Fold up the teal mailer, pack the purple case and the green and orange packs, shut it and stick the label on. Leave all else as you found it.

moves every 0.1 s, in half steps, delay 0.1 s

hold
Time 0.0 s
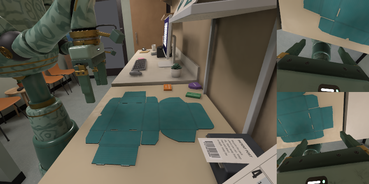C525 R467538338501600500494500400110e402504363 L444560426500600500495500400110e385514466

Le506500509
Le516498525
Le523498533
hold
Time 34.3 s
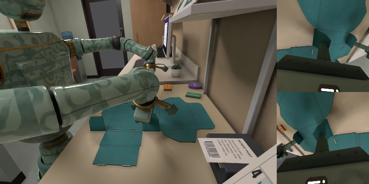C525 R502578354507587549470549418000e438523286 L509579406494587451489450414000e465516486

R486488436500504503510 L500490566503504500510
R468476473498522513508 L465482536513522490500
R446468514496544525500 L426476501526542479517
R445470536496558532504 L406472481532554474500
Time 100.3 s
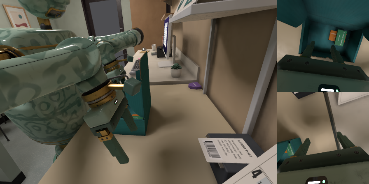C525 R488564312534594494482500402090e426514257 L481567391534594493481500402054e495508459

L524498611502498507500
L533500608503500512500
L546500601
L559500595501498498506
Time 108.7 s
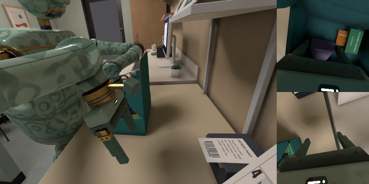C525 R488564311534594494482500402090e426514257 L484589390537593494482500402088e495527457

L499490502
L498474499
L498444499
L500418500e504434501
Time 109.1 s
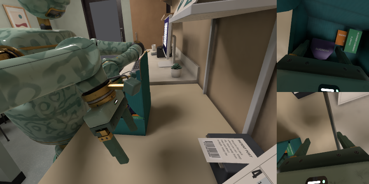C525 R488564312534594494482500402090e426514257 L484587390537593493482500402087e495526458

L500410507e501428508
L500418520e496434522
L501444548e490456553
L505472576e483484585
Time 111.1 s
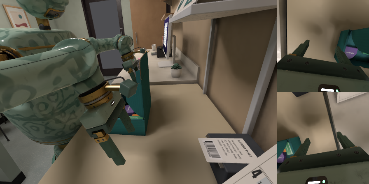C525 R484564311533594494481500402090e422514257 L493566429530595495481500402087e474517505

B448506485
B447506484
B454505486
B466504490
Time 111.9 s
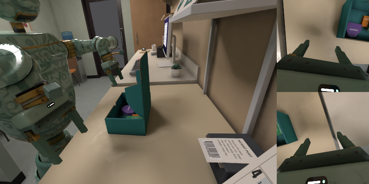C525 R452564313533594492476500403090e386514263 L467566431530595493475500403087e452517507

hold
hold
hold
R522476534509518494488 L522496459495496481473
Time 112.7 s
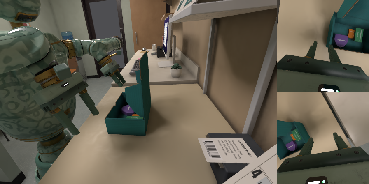C525 R460554327537593494454513412057e399511267 L475565415553584490480501402032e460517494

R548436589522546487489 L536528459495498481500
R549436588521544486500 L522524484
R552436587521544486489 L508510496
R550436586521544486500 L500500500
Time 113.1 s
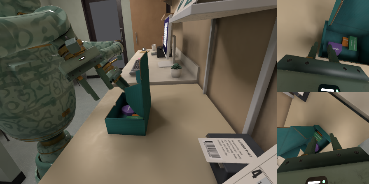C525 R469543343543590495433528432045e418505280 L481569408563577489482500402032e464523484

R549436585522544487488
R551438584522544487500
R551438584521544486490
R553438583522544484500
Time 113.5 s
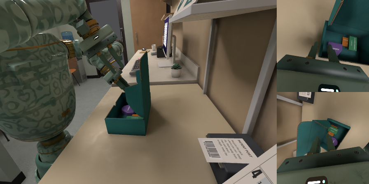C525 R481528363550586493417545466012e431498297 L481569408563577488482500402032e464523484

R554442574522542484500e523454583
R565454547521538483500e510456563
R578468517517530481500e507478540
R588480494517526481500e507498523
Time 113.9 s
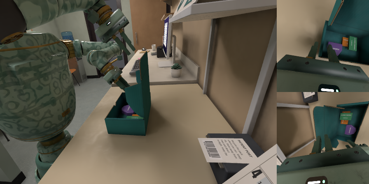C525 R494517376556582489417556498012e437489314 L481569408563577488482500402032e464523484

R585488484515522481503e506504515
R558492486510514487500
R523496493503504492496
R504498495500500497500
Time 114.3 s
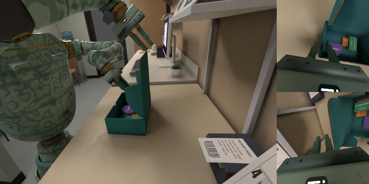C525 R508515374562577488424563514015e439488319 L481569408563577488482500402032e464523484

hold
R501500498
L500500500
hold
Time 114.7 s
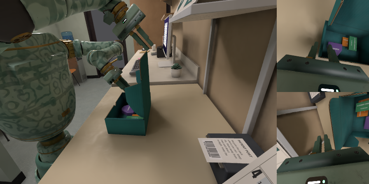C525 R509515374563577488425564514010e439489318 L481569408563577488482500402032e464523484

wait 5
R497498500
hold
R497498500
hold
hold
R498512499502500501500 L510514497
R498526496502500504500 L520530497
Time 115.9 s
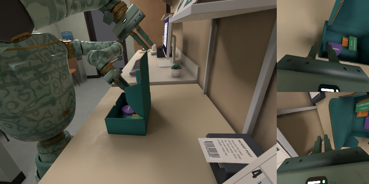C525 R508515374563577488425564514010e439489318 L481569408563577488482500402032e464523484

R499534494501500506500 L524540495
R501530496 L525540497
R500518497500500503500 L524538495
L524534495498500499500
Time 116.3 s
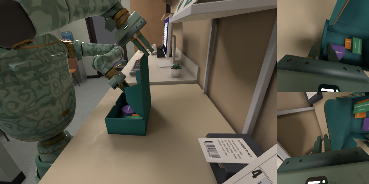C525 R508521373561578489423562514010e439492317 L486577407563577489482500402032e464529484

L514522495
hold
hold
L499498502500500500468
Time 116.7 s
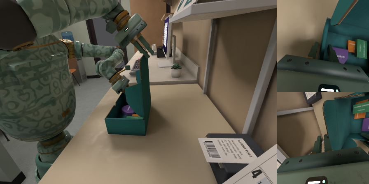C525 R508522373560579489422561514010e439492317 L489582406563577488482500402032e463532484

hold
hold
hold
hold
hold
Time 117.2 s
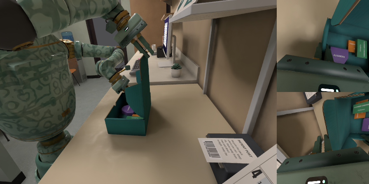C525 R508522373560579489422561514010e439492317 L489582406563577488482500402009e463532484

R494498501500500500505
R479500504501500508500
R461502505504500518508
R453506509507498528500
R454510508506498535505
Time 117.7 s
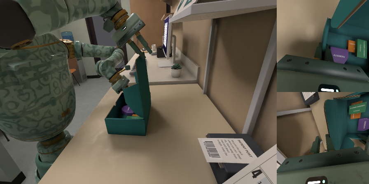C525 R505522373556582490419557515020e439491317 L489582406563577488482500402009e463532484

R456512509507500538500
R456512509507500538506
R453516509507500538500
R456520509507500538508
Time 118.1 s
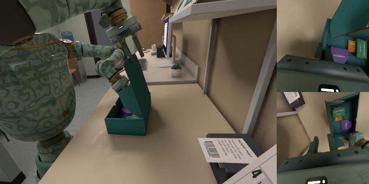C525 R496524375536593494408537517031e439490318 L489581406563577488482500402009e463532484

R458524508505500529500
R462528507504500521514
R472534504502500511500
R480538503501500506514
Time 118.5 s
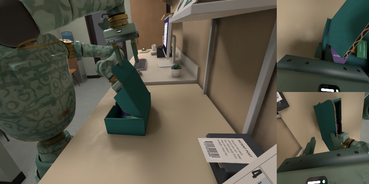C525 R487530377513599498402513518052e440491319 L489581406563576488481500402009e463532484

R492542501501500506500
R497542500502500511507e508534499
R500542500502500514500
R500542500502500517500
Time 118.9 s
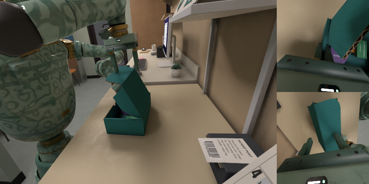C525 R485537377507600499402507518072e441497318 L489581406563577487481500402009e463532484

R503540500503500520500
R504540498504500521492
R510538497504500521500
R514536495504500521488
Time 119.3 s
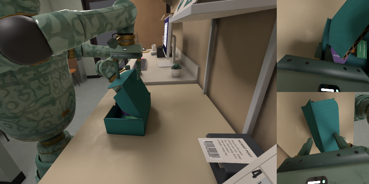C525 R485544377492600502402492518065e443501321 L489582406563577488481500402009e463532484

R518534496503500520500
R519530495501500516500 L500498500501500498519
R515520497500500507500
hold
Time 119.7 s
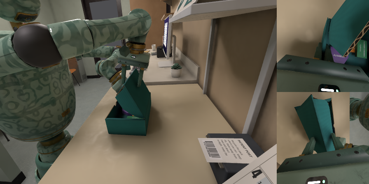C525 R488550377476597505404476517054e445504328 L490582406563577489482500402018e463532484

R505510496500500497497
L496494499
L476464505
L459432511
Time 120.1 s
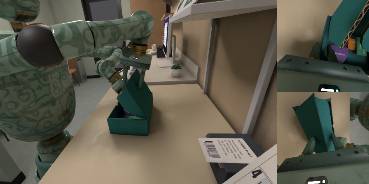C525 R488551377476597505405475517055e445504329 L489581406563577489482500402028e463532484

L452428536501500506500
R502510497498500496500 L460446563502500514500
R494518498495500484500 L477464583503498515500
R484526501493500470500 L493476595505498514500
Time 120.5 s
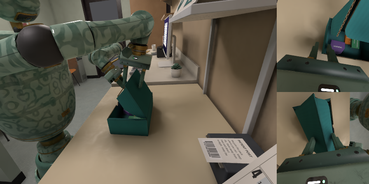C525 R488551377476597505405476517055e445504329 L480568413560579488482499402028e462523491

R479532501492500461500 L514484601503500510500
R478534503493500460500 L527490596
R480532503495500461500e491532456 L521496561
R480532503495500461500
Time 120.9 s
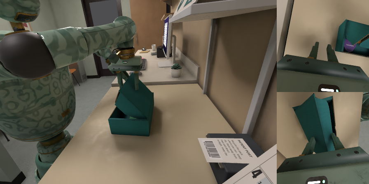C525 R484556377501600500402501518054e443508317 L482564433555583490482500402028e448521511

R483534499492500461500 L502500501
R484532501492500464500
R490520503497500478500
R496508502
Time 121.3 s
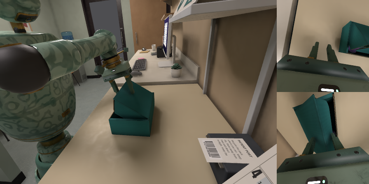C525 R481562378528596494406529517053e442513312 L483564436555583490482500402028e446521513

hold
hold
hold
R500500500500500500500
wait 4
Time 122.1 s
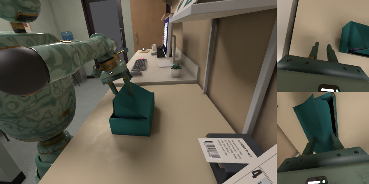C525 R480563378532595494407532517053e442513311 L483564436555583490482500402028e446521513

R500502500
L500500500
R501504498
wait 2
R500502500
R500504500498500499500
R497510500497500490500
R494518501498500483500
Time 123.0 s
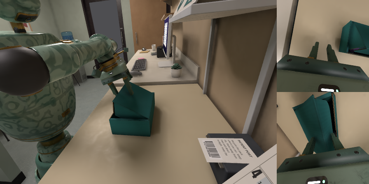C525 R480563378533594494408534517053e442513311 L483564436555583490482500402028e446521513

R494522501496500479500e500500500
R494522501496500479500e500488503
R496514502498500486500e500484503
R497506500498500496508e500488503
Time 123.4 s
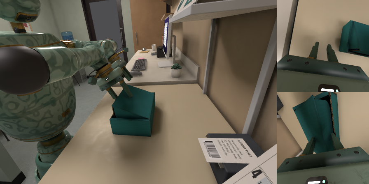C525 R479567378547588491413547516053e442513311 L483564436555583490482500402028e446521513

R494502498501500508500e498494499
R491498498504500518512
R486496499505500524500
R483498502505498526506
